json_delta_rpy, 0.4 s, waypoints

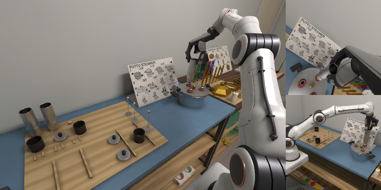R 640 -492 303, -1 0 -100, 100 0 -1, 43, tips 22 33 177, 34 98 178, 9 99 178, -14 61 79, -31 60 72. Base. Camera 79 341 571, 70 -51 -50, -58 -82 2

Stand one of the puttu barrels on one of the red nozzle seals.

{"arm": {"position": {"x": -1.5, "y": 0.5, "z": -12.9}, "rotation": {"roll": -0.6, "pitch": 0.0, "yaw": 0.0}, "grip": 0.21, "thumb": {"thumb_x": 1.2, "thumb_y": 17.9, "thumb_z": -3.9}, "index": {"index_x": -1.5, "index_y": -9.1, "index_z": -2.1}, "middle": {"middle_x": -0.2, "middle_y": -8.4, "middle_z": -2.4}, "ring": {"ring_x": -0.2, "ring_y": 0.0, "ring_z": 0.0}, "little": {"little_x": 1.0, "little_y": -0.9, "little_z": 0.7}}}
